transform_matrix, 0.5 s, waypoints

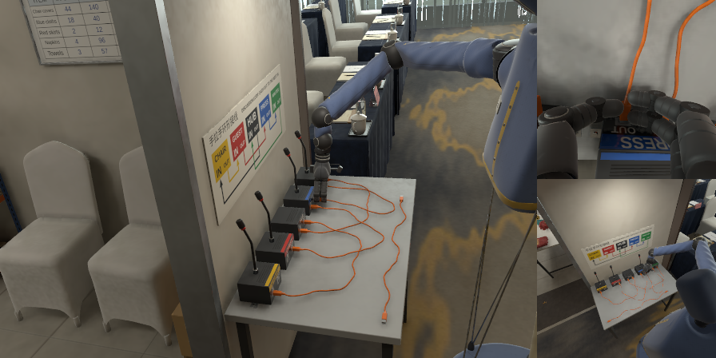R 754 -359 28, 7 11 -99, -1 99 11, 5, tips 0 -15 158, 15 11 160, -15 13 161. Base. Camera 531 1491 1085, 21 -87 -45, -98 -18 -10
matrix: -0.997 -0.008 0.073 0.754 0.000 0.994 0.112 -0.359 -0.074 0.112 -0.991 0.028; gripper: 0.005; thumb: 0.000 -0.015 0.158; index: 0.015 0.011 0.160; middle: -0.015 0.013 0.161
base: 0.000 0.000 0.000

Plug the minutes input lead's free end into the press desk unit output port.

matrix: -0.997 -0.008 0.076 0.764 0.000 0.994 0.111 -0.359 -0.077 0.111 -0.991 0.028; gripper: 0.000; thumb: 0.000 0.001 0.148; index: 0.015 -0.002 0.152; middle: -0.015 -0.004 0.152
